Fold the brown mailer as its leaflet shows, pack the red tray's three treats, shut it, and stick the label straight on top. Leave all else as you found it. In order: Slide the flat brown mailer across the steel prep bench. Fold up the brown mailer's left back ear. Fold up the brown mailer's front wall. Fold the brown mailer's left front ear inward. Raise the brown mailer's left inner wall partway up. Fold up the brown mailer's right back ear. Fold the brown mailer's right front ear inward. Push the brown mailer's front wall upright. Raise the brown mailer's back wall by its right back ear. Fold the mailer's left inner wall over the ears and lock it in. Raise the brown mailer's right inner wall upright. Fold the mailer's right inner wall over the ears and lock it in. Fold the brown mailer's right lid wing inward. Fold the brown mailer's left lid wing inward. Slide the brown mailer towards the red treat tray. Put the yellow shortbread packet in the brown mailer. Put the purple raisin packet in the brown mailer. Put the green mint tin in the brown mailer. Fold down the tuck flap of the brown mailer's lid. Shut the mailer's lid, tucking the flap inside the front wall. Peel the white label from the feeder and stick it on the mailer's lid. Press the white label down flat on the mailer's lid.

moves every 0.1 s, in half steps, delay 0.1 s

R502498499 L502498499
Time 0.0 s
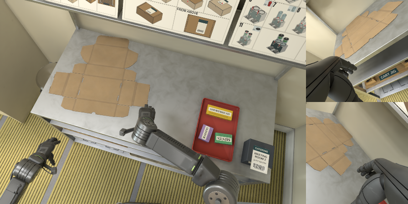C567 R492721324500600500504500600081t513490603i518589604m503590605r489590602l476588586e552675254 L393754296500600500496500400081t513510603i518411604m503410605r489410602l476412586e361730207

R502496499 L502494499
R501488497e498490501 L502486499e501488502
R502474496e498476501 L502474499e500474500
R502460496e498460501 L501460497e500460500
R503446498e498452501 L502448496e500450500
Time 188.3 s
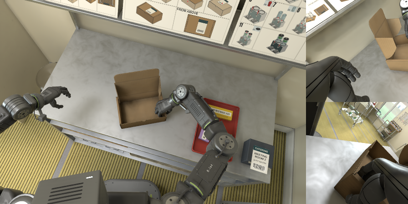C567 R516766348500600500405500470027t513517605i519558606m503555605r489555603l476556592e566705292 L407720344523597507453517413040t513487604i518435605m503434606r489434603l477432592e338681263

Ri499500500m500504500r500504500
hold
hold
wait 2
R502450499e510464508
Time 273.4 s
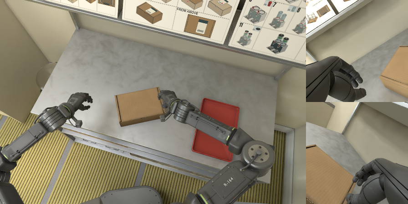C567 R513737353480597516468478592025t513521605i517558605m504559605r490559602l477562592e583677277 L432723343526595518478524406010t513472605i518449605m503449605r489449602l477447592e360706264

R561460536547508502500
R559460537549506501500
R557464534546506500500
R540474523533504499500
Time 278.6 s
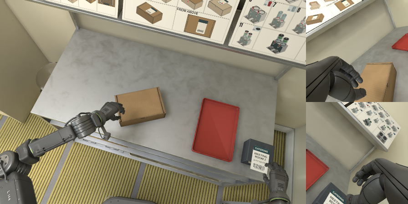C567 R613723275513588545525453585026t513520604i517559606m504559605r490559602l477561592e590670166 L467723331530595511453524415010t513472605i518449605m503449605r489449602l477447592e377706274

R522572454535502488500
R522588454540502487500
R514598464543502488500
R507604478544502490500
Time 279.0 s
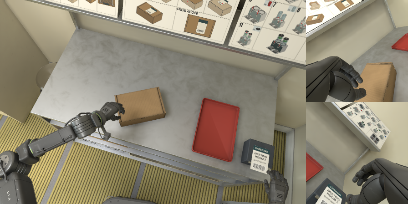C567 R618732268519579558523439576026t513520604i517559606m504559605r490559602l477561592e584693156 L467723331530595511453524415010t513472605i518449605m503449605r489449602l477447592e377706274

R501608494545502488500
R496610508543502488500e412662555
R495586511535502491500e446602552
R496550508e477548533
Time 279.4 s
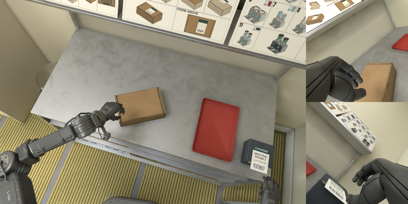C567 R620749266525561575519421558026t513520604i517559606m504559605r490559602l477561592e567726158 L467723331530595511453524415010t513472605i518449605m503449605r489449602l477447592e377706274

Re495516513
hold
R499498498500502500500
hold
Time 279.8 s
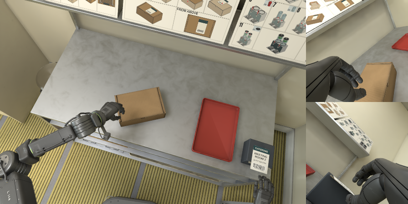C567 R619755268527553580517415550026t513520604i517559606m504559605r490559602l477561592e564732162 L467723331530595511453524415010t513472605i518449605m503449605r489449602l477447592e377706274

hold
hold
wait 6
L499498498
Re505504497 Le501504502
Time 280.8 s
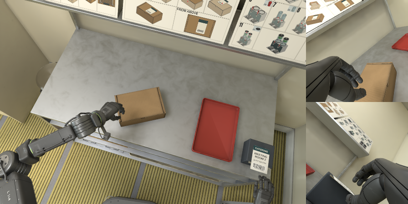C567 R619755268527553580517415550026t513520604i517559606m504559605r490559602l477561592e564732162 L467723331530595511453524415010t513472605i518449605m503449605r489449602l477447592e377706274

R499496498e505508494 L499496498e501510504
Re509514492 Le502516506
Re508520490 Le503520508
Re509524489 Le502522511
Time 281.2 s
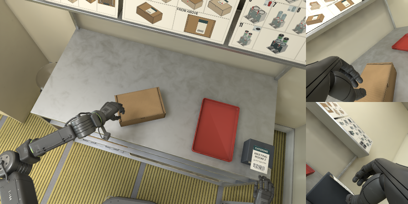C567 R619755268527553580517415550026t513520604i517559606m504559605r490559602l477561592e565733162 L467723331530595511453524415010t513472605i518449605m503449605r489449602l477447592e377707275

Re511528488 Le503524512
Re511530488 Le503526512
Re511532488 Le505528511
Re511530488 Le506530513
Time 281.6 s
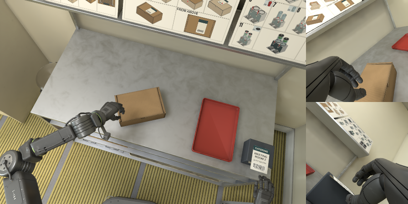C567 R619755268527553580518415551026t513520604i517559606m504559605r490559602l477561592e566737159 L467723331530595511453524415011t513472605i518449605m503449605r489449602l477447592e377711276

Re512530489 Le508530512
Re512530489 Le508528512
Re513530491 Le508528512
Re513530491 Le508528512
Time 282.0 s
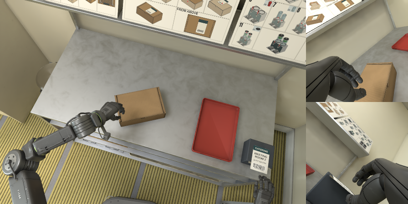C567 R619755268527553580517415551026t513520604i517559606m504559605r490559602l477561592e568742157 L467723331530595511453524415011t513472605i518449605m503449605r489449602l477447592e379716278

R500498500e514526493 L498500497e507526510
Re511522495 Le506520508
R499500498e509518496 Le505516507
Re505514497
